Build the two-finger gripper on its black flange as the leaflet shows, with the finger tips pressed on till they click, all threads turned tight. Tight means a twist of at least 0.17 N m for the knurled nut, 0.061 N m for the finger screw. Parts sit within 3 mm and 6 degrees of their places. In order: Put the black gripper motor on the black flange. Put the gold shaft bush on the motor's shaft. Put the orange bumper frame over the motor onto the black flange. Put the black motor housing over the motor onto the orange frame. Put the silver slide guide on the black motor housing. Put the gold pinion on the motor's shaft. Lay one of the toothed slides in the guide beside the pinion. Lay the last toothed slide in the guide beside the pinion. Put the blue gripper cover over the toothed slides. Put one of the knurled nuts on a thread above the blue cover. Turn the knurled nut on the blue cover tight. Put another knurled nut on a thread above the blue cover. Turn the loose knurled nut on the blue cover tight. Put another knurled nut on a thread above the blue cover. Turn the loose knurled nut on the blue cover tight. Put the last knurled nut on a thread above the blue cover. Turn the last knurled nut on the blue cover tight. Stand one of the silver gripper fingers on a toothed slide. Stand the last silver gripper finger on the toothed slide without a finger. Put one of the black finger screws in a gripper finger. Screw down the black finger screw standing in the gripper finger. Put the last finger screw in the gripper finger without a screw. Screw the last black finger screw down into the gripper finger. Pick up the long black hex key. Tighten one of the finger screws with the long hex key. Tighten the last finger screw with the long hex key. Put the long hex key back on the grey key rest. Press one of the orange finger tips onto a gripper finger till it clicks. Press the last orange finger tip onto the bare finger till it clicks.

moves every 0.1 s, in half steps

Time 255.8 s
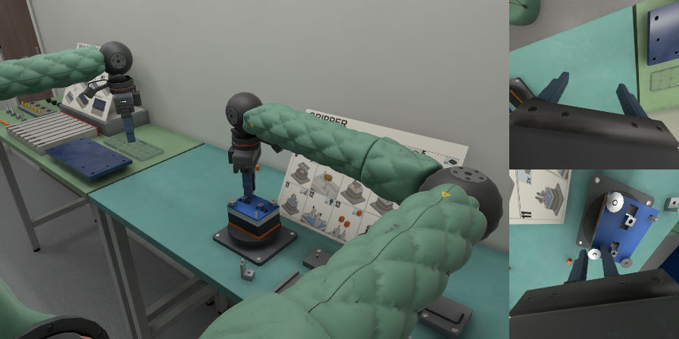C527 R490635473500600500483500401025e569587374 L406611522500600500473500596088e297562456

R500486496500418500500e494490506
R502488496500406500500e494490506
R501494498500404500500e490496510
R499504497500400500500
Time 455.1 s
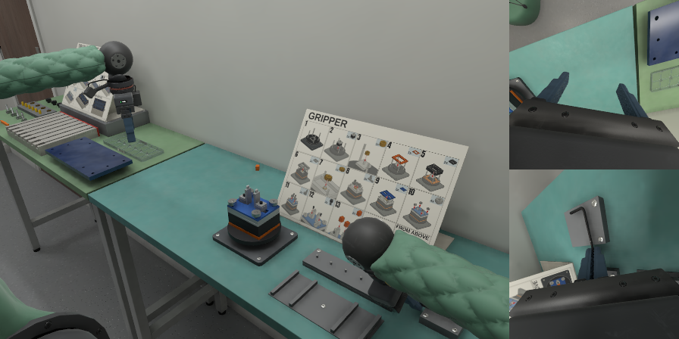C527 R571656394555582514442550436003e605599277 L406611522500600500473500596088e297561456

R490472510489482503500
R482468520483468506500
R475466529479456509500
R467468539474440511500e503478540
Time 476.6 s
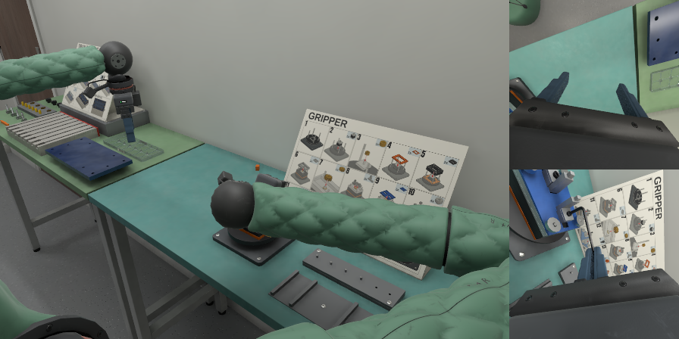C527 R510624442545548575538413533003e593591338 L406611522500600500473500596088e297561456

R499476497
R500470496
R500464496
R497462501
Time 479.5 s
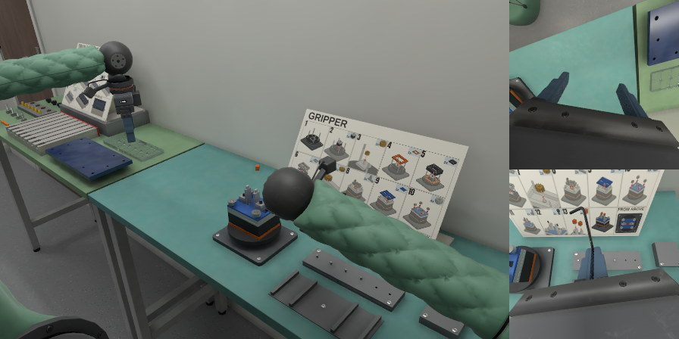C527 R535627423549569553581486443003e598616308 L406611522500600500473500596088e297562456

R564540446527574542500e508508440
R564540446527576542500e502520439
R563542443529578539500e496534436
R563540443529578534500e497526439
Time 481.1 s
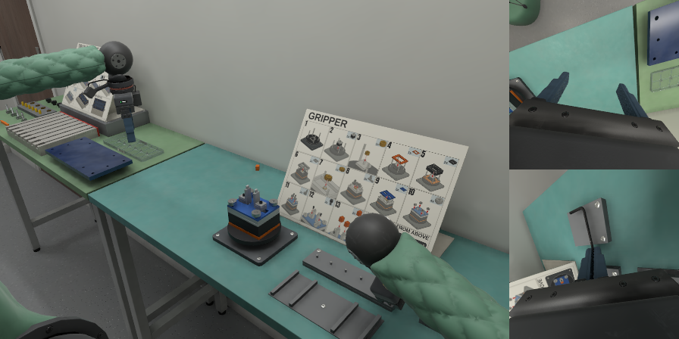C527 R571654393553583516441550436003e598624273 L406611522500600500473500596088e298562456

hold
hold
R500498500
R498498499
hold
R499498497
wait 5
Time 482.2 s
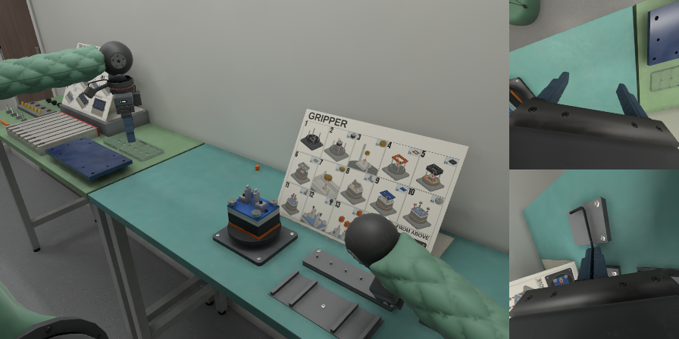C527 R571654393553583516441550436003e598624273 L406611522500600500473500596088e297561456

R501506498
R501514498
R501516498
R499510497502498501500
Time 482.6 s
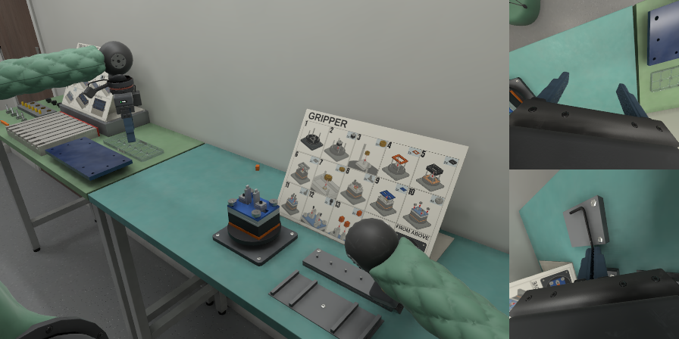C527 R571657393553583516441550436003e598625273 L406611522500600500473500596088e297562456

R499504497
hold
hold
R501498498500500500511 L512502502500496500460
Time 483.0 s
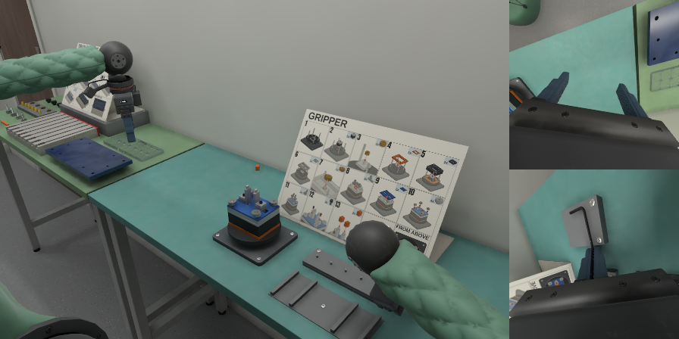C527 R571658393553583517442550436003e598625272 L406611522500600500473500596088e297561456

R499498497 L526508507503490499460
R496492498 L545516513504484500460
R493486496 L558522518505480498460
R489480494 L579530523506474497468
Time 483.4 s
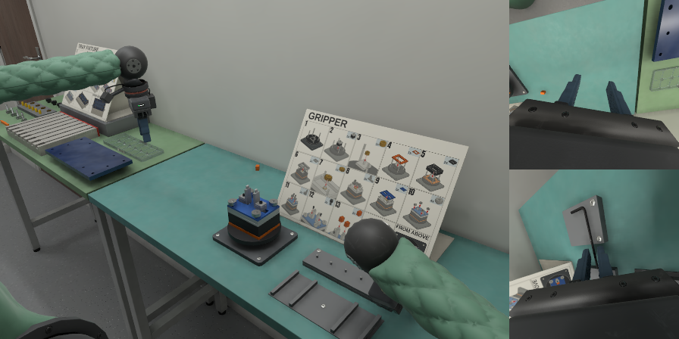C527 R570656393553583517442550436014e598625272 L417616526501600503460498592048e305562460

R486476492 L591534530509468496500e588506539
R487470491494494503500 L599536532509466496500e600502539
R490466485487484507500 L601538533509466496500
R488452480480472512500e512466500 L604540535510464494500
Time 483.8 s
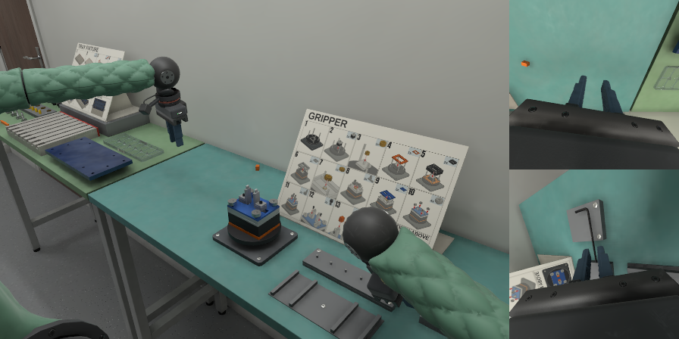C527 R567650391549586515446543428014e599623273 L438625534502600509438494578028e323563468

R484434475474460518500 L604538535510464494500
R476416469469448524500 L602538534511464492500
R473404462466438529500 L602542534509464491500
R472396459466432532500 L602540535509464491500
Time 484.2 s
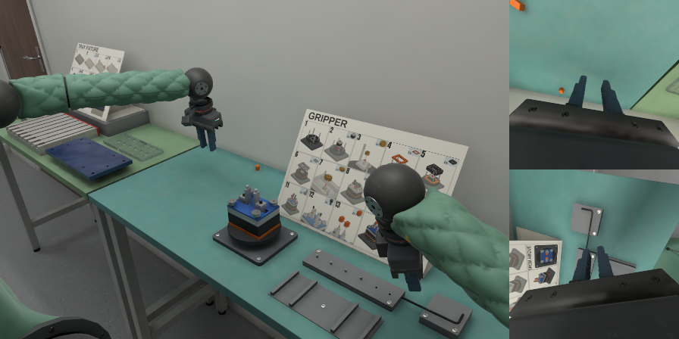C527 R563635385531595510469520407014e602612270 L458633541503599515421493561028e344566473

R472396459473432533500 L603540536509464491500e621530512
R474410468479440530500e512446500 L602540535510466490500e624528507
R477422471486450526500e512436495 L600540534509466489500e627532502
R482442479491464520500e508446498 L590538531508468490500
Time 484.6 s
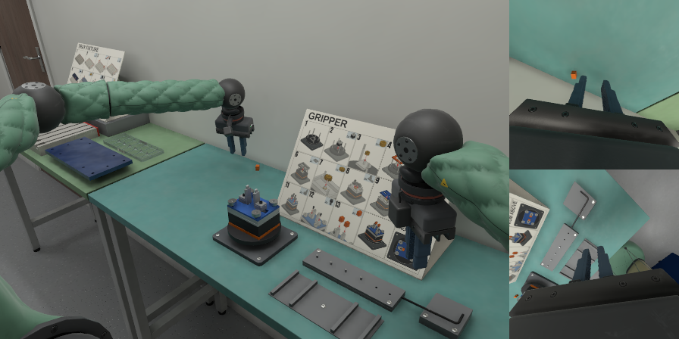C527 R558614377505600502515501401014e604598267 L483643550504597522407496535028e368571475

R487462486494476515500e504474505 L574536527508472490500
R492478493 L557530520507480492500
R495490497499496502500 L540526515506486494500
L522516510505490496500
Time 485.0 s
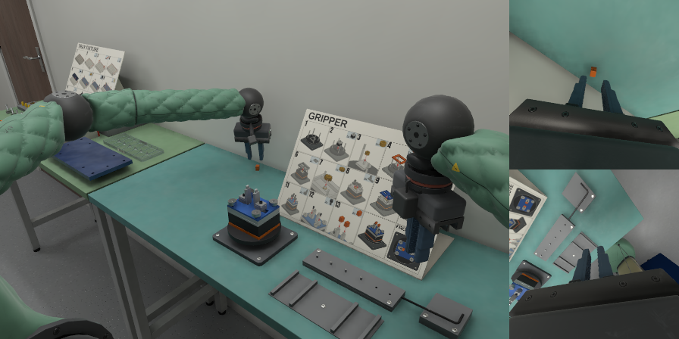C527 R557611376500600500523500403014e605594266 L495650554505596526402499522028e383577474

L509508505
L502504501
L498500499
hold
hold
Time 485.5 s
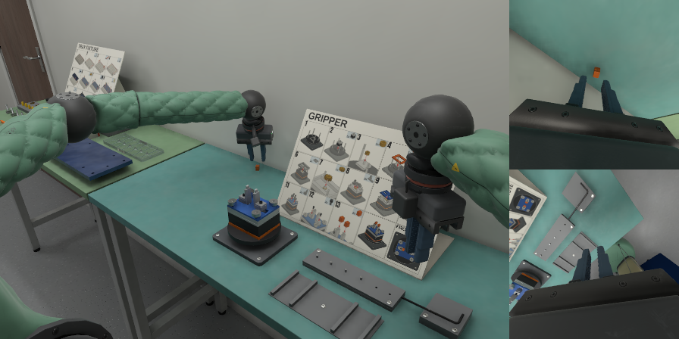C527 R557611376500600500523500403014e605594266 L496651555506596527402500521028e385578474

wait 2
L496498500
R495496502 L493498501
L493498501
hold
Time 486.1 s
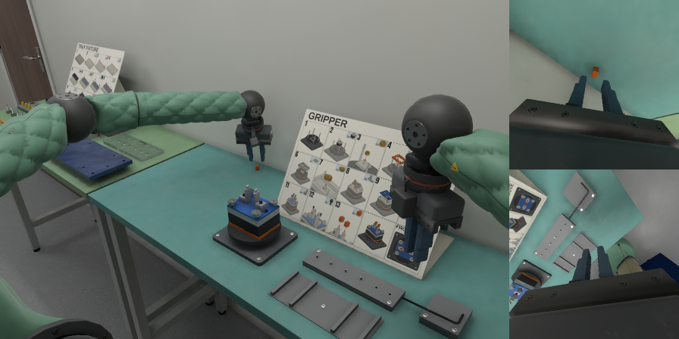C527 R557611376500600500523500403014e605594267 L495652555506596527402500521028e385578474

L496496498
hold
L496498498
L496512498500498500500
L496530498
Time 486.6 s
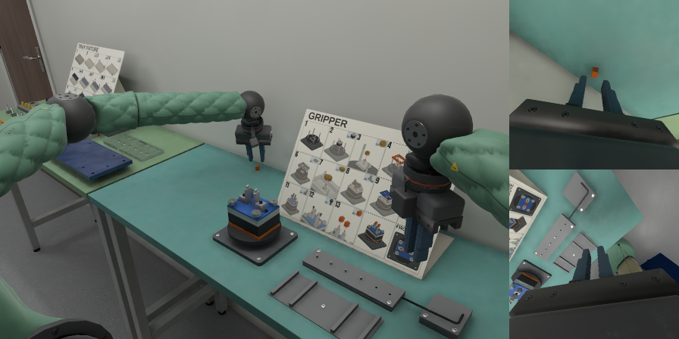C527 R557611376500600500523500403014e605594267 L495653555505596527402500520028e385579474

L498536499
L498530499
R496496498 L496514498
hold
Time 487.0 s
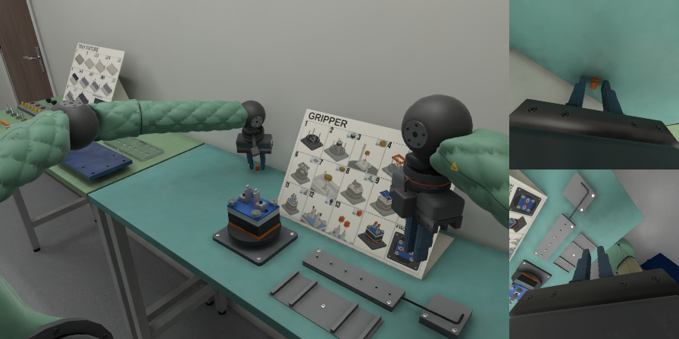C527 R557611376500600500523500403014e605594267 L495660555505596527402500520028e386582474

L496496500
L496498498498498499472
L498498499
L498496499500500500500
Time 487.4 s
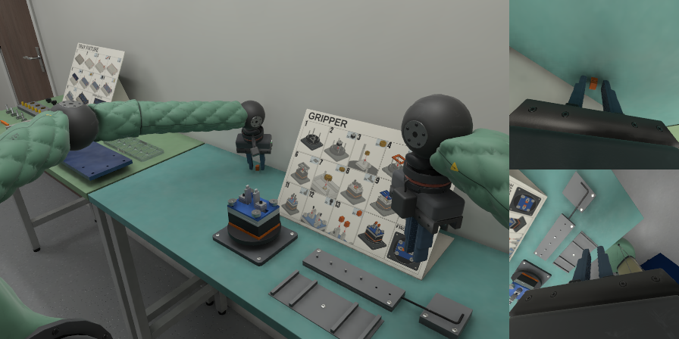C527 R557611376500600500523500403014e605594267 L495660555505596527402500519028e386583474

hold
hold
hold
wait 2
L498490499e522504494
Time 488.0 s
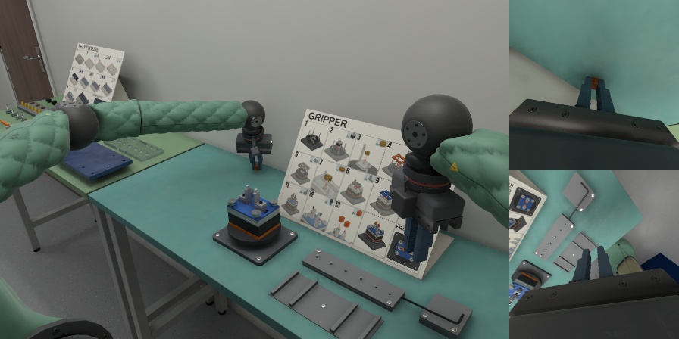C527 R557611376500600500523500403014e605594267 L495659555505596527402500519011e386582474

L496482498e521498495
L496472491500502500500e517494498
L495466481
L495456468500506500500
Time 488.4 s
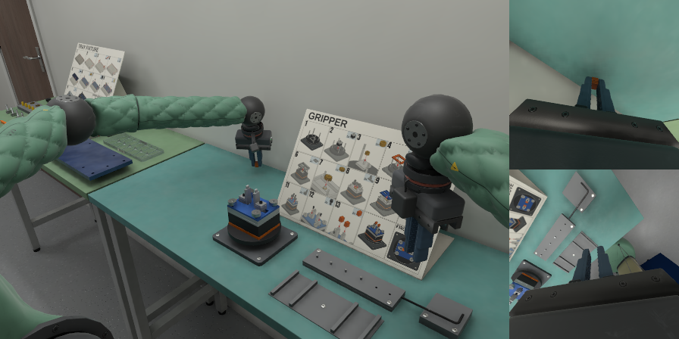C527 R557611376500600500523500403014e605594267 L495656554505596527402500520011e384579474

L496452450500510500500
L492452432498512499500
Re500508512 L491452413497514501500e467478502
L491450401497518501500e465474501
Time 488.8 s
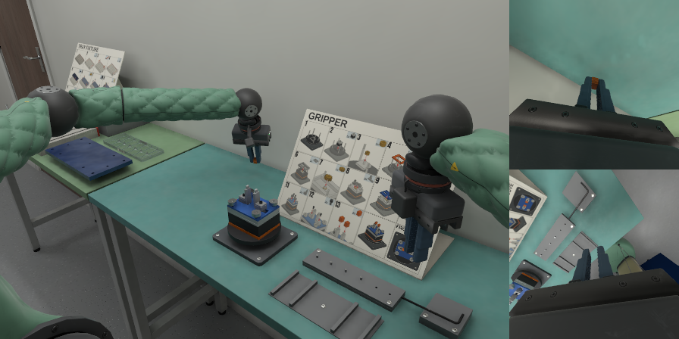C527 R557611376500600500523500403014e605594267 L494645539508596526404500529011e374573475

L491452392497520501500e468474500
L488452389497520501500
L488454389497520501500
L490454389498520499500e478486499
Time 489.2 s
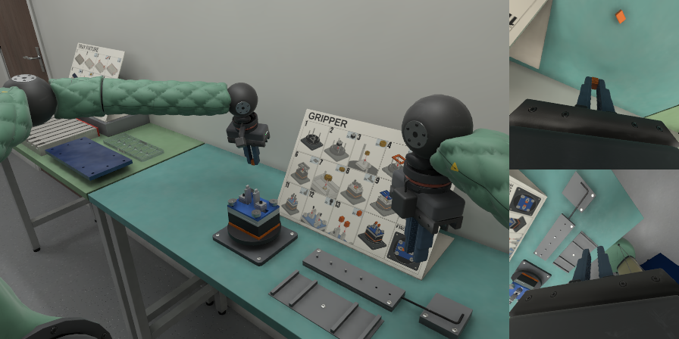C527 R557611376500600500523500403014e605594267 L493635516511596525409500543011e363566475

L489452387498520499500e480482498
L489452387498520499500e488480498
L489452387497520501500e490478497
L491454388499520502500e495478497
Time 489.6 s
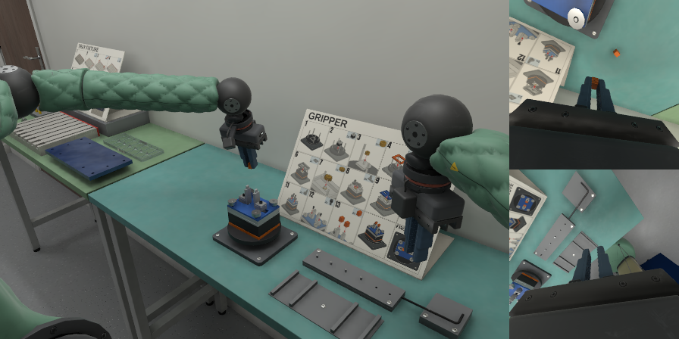C527 R557611376500600500523500403014e605594267 L491625492515596522417500555011e356560474

L492452390500520500500
L491462401500518500500
L491470413498516499500
L493480430498514499500e507494499
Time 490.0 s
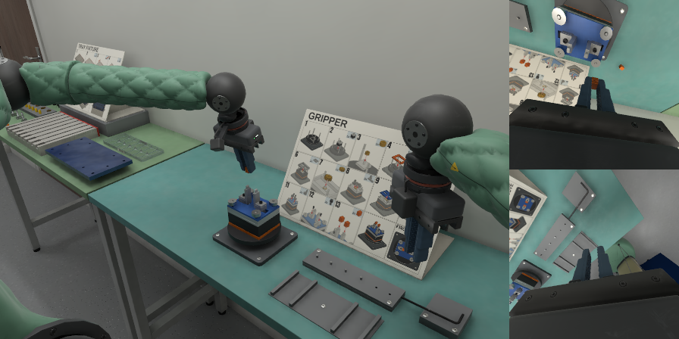C527 R557611376500600500523500403014e605594267 L490617471518596521425500566011e354556473

L494488449500510500500
L496494470
L497500485500502500500
hold
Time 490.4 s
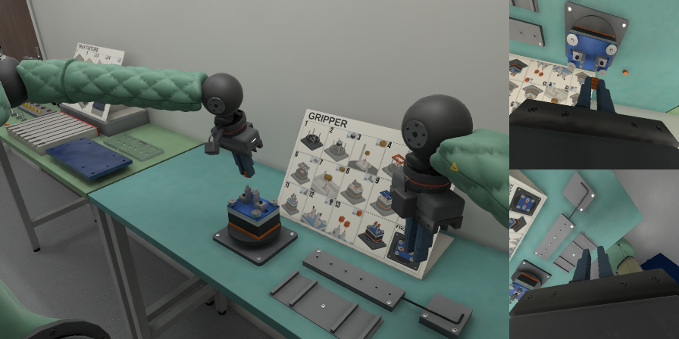C527 R557611376500600500523500403014e605594267 L490616464519596520428500569011e354555473

L497500496
hold
L496496498
hold
hold
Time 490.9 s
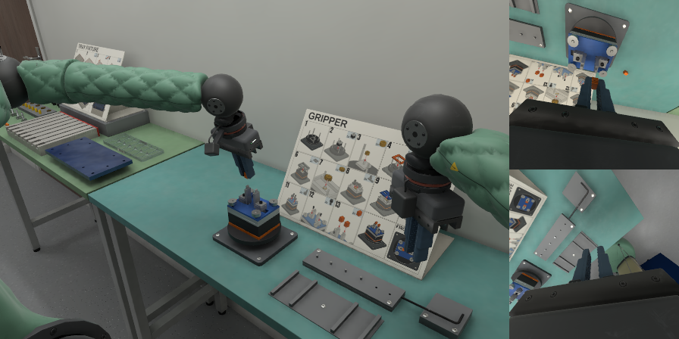C527 R557611376500600500523500403014e605594267 L490617463519596520428500570011e354555473

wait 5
L493508496500502500500
L489520494
L491520495501502498500
L495514497
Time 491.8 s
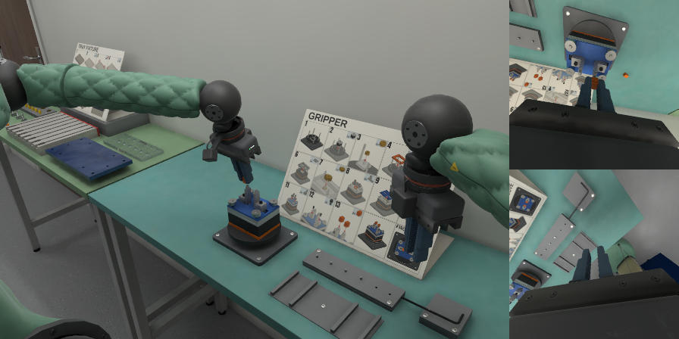C527 R557611376500600500523500403014e605594267 L489620463519596520429500570011e353557473

L496510498
L498506499
L498504499
L498506499
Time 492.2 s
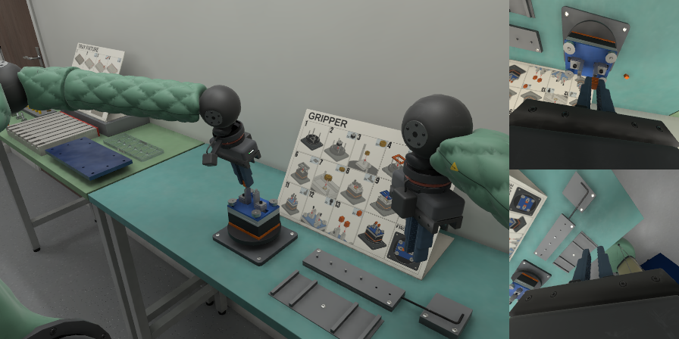C527 R557611376500600500523500403014e605594267 L489622463520596520429500571011e353558474

hold
hold
L496506498
L496510498
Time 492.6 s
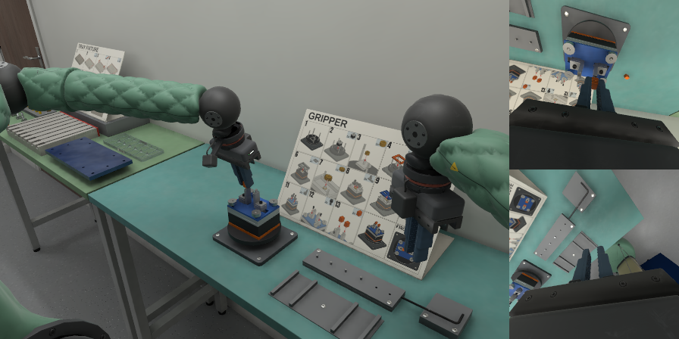C527 R557611376500600500523500403014e605594267 L489623463520596521429500571011e353559474

L496514498
L496514498
L496514498
hold
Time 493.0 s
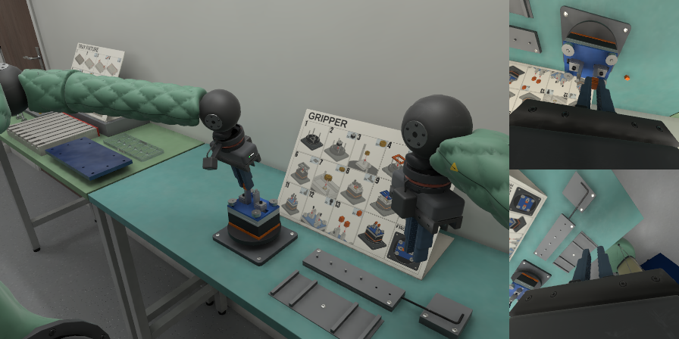C527 R557611376500600500523500403014e605594267 L489624463520596521429500571011e353560474

hold
L496502498
L496498498e506500501
L496496498e509496500
L497494496
hold
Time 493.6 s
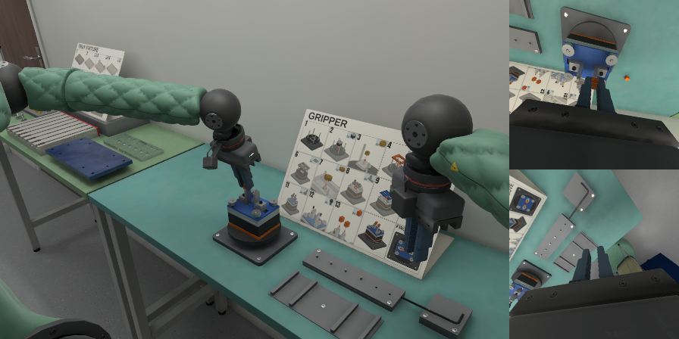C527 R557611376500600500523500403014e605594267 L489624462520596520429500571011e354558474

L498494499
hold
hold
L496494498500500500510
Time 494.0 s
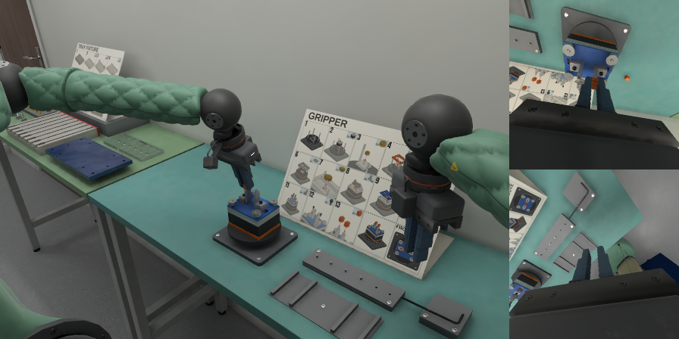C527 R557611376500600500523500403014e605594267 L489624462520596520429500571011e354558474

L496494498500500500507
hold
hold
hold
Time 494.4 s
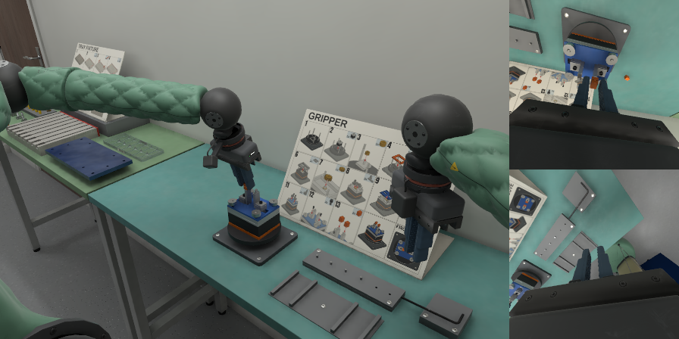C527 R557611376500600500523500403014e605594267 L489623462520596520429500571018e354558474

L497492501
L497482501
L498472499
L497464501
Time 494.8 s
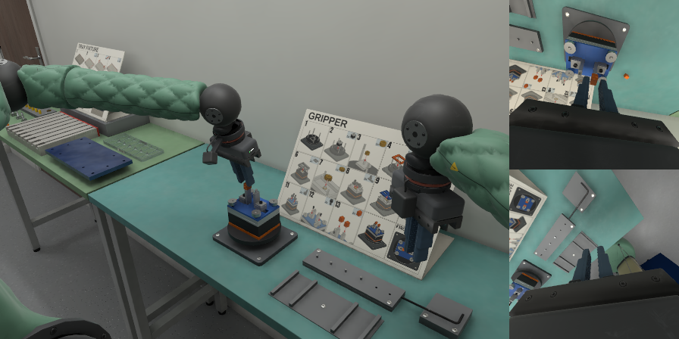C527 R557611376500600500523500403014e605594267 L489620463519596520429500571018e354557473

L495466509499502502500
L491478520498504504514
L488498534496508507500
L485518549493512508500
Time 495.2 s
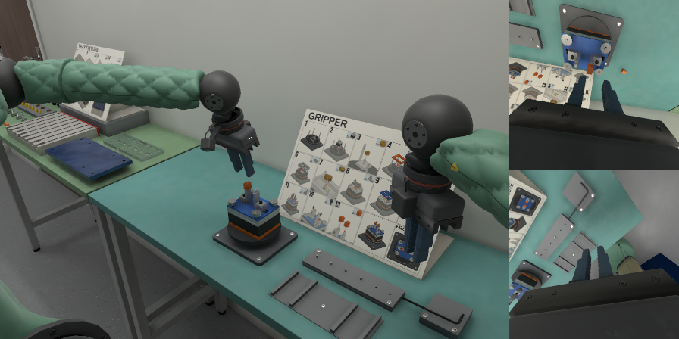C527 R557611376500600500523500403014e605594267 L488616467517597518432499573032e353556473

L480542565491514511500e503524504
L475560578491516513500
L476568585490518515500
L475572587490518515500
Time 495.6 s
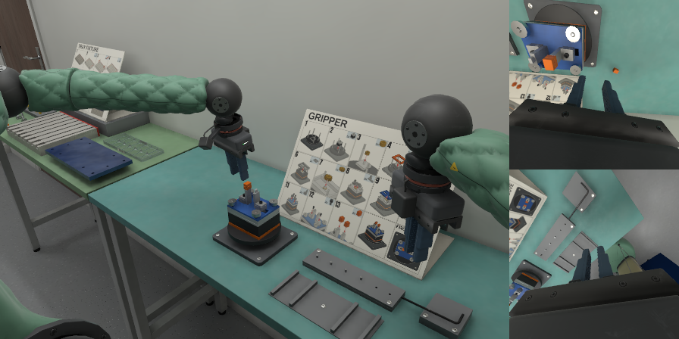C527 R557611376500600500523500403014e605594267 L483628483510599509441499581032e352562474

L477570579491516513500
L479564566492514510500e525532505
L483558552493512508500e528528504
L487552536496508507500
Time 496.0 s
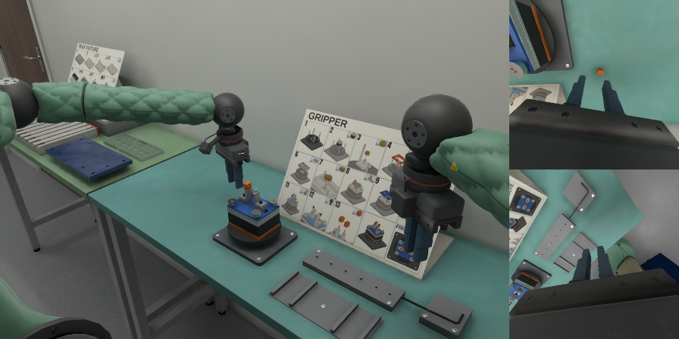C527 R557611376500600500523500403014e605594267 L479643498502600501450500587032e354568475

L491542520498504504500
L496530511
L496520503500502500500
L496512500
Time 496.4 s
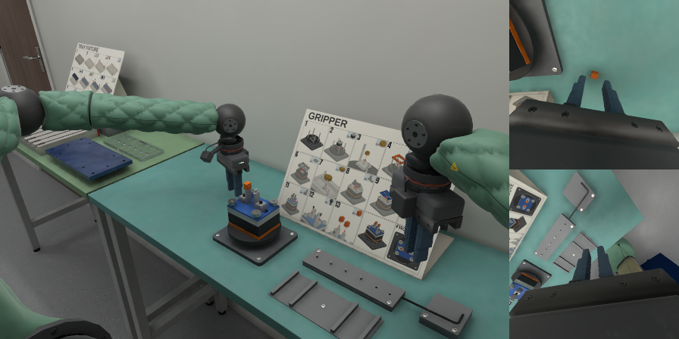C527 R557611376500600500523500403014e605594267 L478651501500600499453501588032e356573475

L498504499
hold
hold
hold
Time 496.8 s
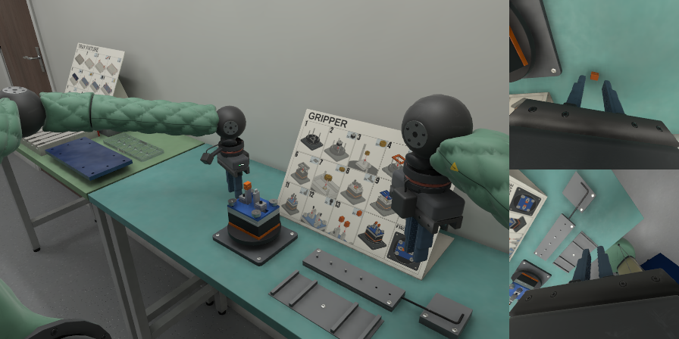C527 R557611376500600500523500403014e605594267 L478652501500600499453500588032e356573475

L496516500
L496532500
L498538499
L498532499
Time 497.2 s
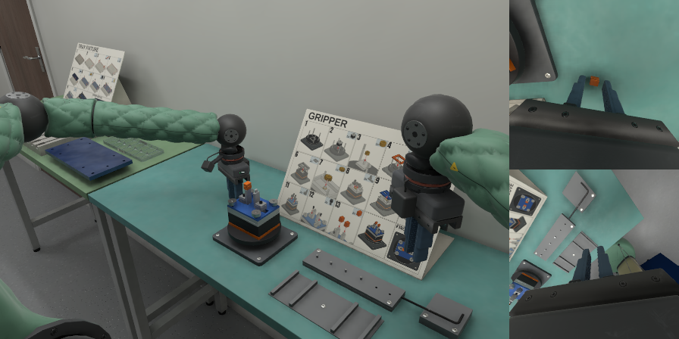C527 R557611376500600500523500403014e605594267 L479659501500600499453501588032e357576475

L498518499
hold
hold
L496496498500500500468
hold
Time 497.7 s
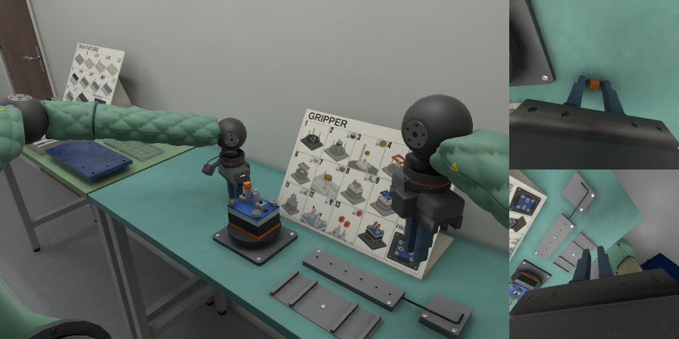C527 R557611376500600500523500403014e605594267 L478660501500600499453500588032e357578475

hold
hold
hold
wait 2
L498490499e513496501
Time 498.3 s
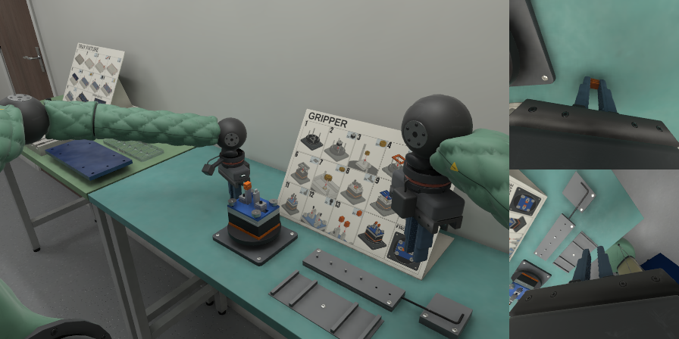C527 R557611376500600500523500403014e605594267 L478660501500600499453500588015e357578475

L498482499
L498470499
L496464498501502498500
L499452493501506498500
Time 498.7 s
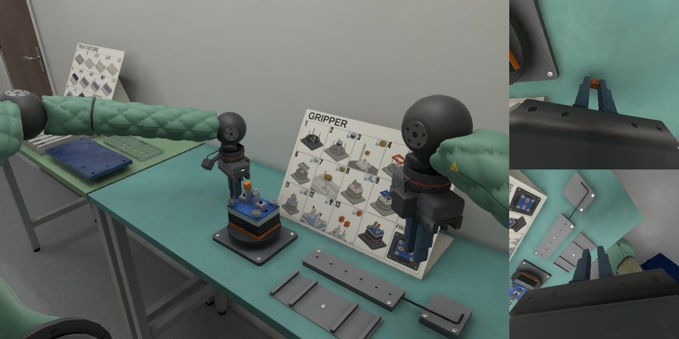C527 R557611376500600500523500403014e605594267 L479656501500600500453500588015e356575475

L502444483500514500500
L508438468500524500500e516472500
L513436455500536500500e521472500
L519430440500548500500
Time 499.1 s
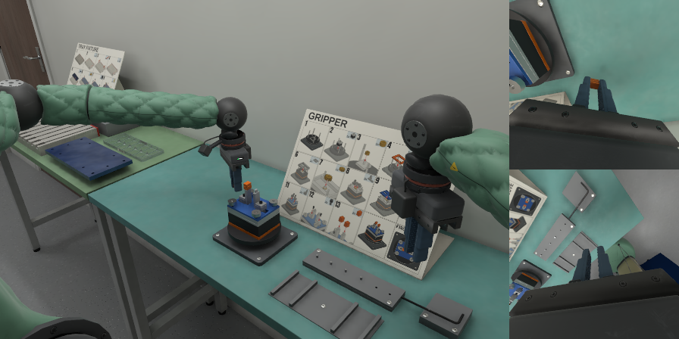C527 R557611376500600500523500403014e605594267 L481643495500600500469500595015e356568475

L523428428500558500500
L526428420499564502500
L528426415499568502500e539472499
L529424413500570500500e540466497
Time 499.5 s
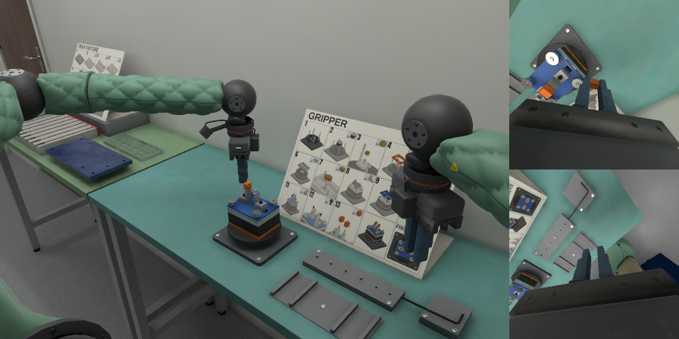C527 R557611376500600500523500403014e605594267 L487627478500600500516500599015e361562474

L527428414500568500500e540472497
L524440424500562500500e540482497
L520454435498552499500e538488498
L515472449498540499500
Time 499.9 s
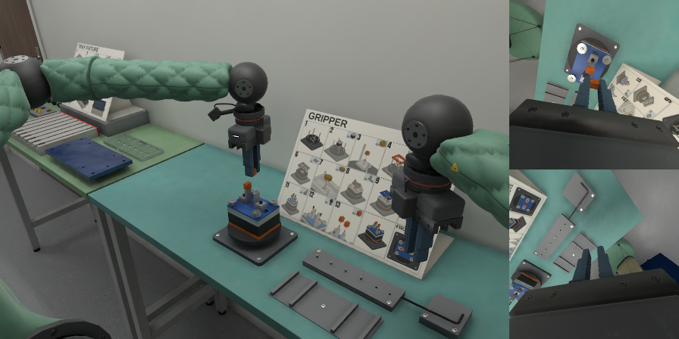C527 R557611376500600500523500403014e605594267 L493615462500600500558500581015e367556474

L511488463500530500500
L504506480500518500500
L499514493
L497516496
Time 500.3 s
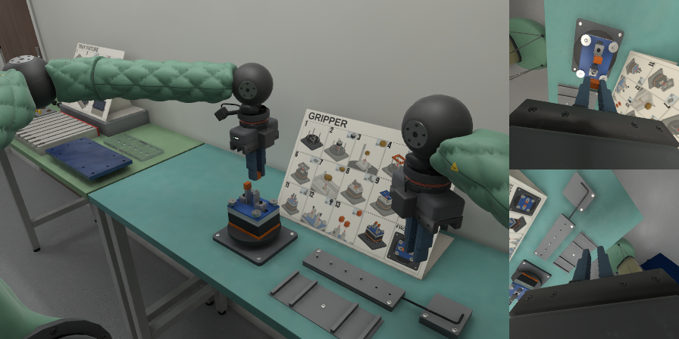C527 R557611376500600500523500403014e605594267 L495615457500600500570500572015e369556474

L496512498500500500500
hold
hold
hold
hold
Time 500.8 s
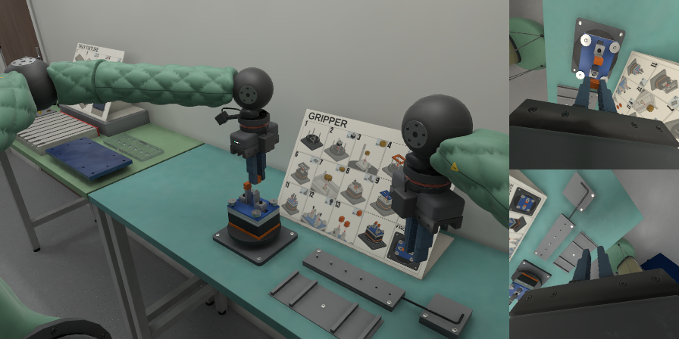C527 R557611376500600500523500403014e605594267 L495617457500600500570500572015e369557474

hold
hold
L494510503
L490520506
L491520504
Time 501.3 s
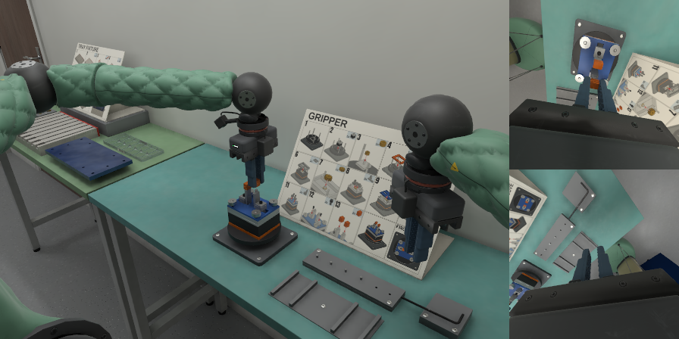C527 R557611376500600500523500403014e605594267 L494620458500600500570500572015e369559474

L495512502
L498508499
L498506499
L496506498
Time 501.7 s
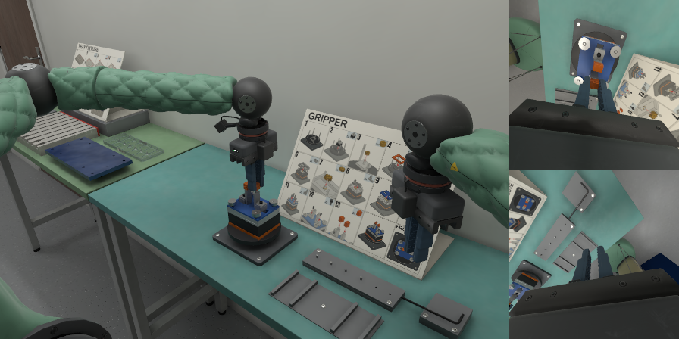C527 R557611376500600500523500403014e605594267 L494623458500600500570500572015e369560474

L496506500e509506500
Le509506500
L497504501
hold
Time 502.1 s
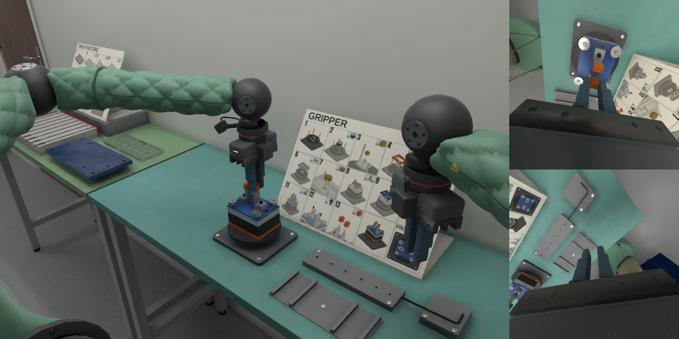C527 R557611376500600500523500403014e605594267 L494623458500600500570500572015e368560474

hold
L496508500
L496512500
L496514500
L496516500
